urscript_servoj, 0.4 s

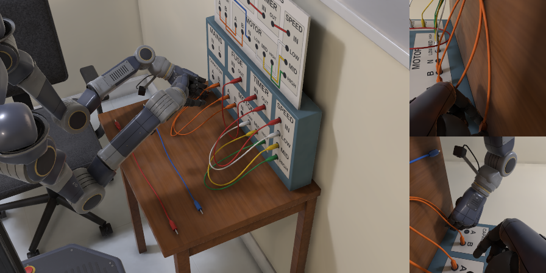R joints -43 31 28 91 21 -62 -95, 584 66 134, 80 8 -60, -1 99 12, 11, tips 15 28 125, 16 65 125, 6 44 74, -10 40 66, -21 39 59. L joints -1 31 23 69 39 -65 -126, 662 221 13, 76 14 -64, -18 98 0, 1, tips 15 -35 124, 16 -57 126, 7 -44 70, -10 -40 62, -21 -39 56. Torso joints 526. Base. Camera 137 -1064 1120, 27 67 -69, 91 -41 -3
servoj([-0.7462, 0.5369, 0.4806, 1.5878, 0.3691, -1.0809, -1.6668]) # right
rq_move(226) # right
set_thumb([0.015, 0.028, 0.125]) # right
set_index([0.016, 0.065, 0.125]) # right
set_middle([0.006, 0.044, 0.074]) # right
set_ring([-0.010, 0.040, 0.066]) # right
set_little([-0.021, 0.039, 0.059]) # right
servoj([-0.0207, 0.5368, 0.3977, 1.2055, 0.6839, -1.1265, -2.2071]) # left
rq_move(253) # left
set_thumb([0.015, -0.035, 0.124]) # left
set_index([0.016, -0.057, 0.126]) # left
set_middle([0.007, -0.044, 0.070]) # left
set_ring([-0.010, -0.040, 0.062]) # left
set_little([-0.021, -0.039, 0.056]) # left
set_torso([0.526])
set_base([0.000, 0.000, 0.0000])

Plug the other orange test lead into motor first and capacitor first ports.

servoj([-0.7405, 0.5765, 0.4815, 1.4657, 0.4175, -0.9858, -1.6879]) # right
set_thumb([0.015, 0.029, 0.125]) # right
set_index([0.015, 0.065, 0.125]) # right
set_ring([-0.010, 0.040, 0.065]) # right
servoj([0.0194, 0.5579, 0.4087, 1.2469, 0.7549, -1.2651, -2.2034]) # left
rq_move(255) # left
set_thumb([0.016, -0.042, 0.122]) # left
set_index([0.017, -0.050, 0.124]) # left
set_middle([0.007, -0.044, 0.066]) # left
set_ring([-0.010, -0.041, 0.058]) # left
set_little([-0.021, -0.040, 0.053]) # left
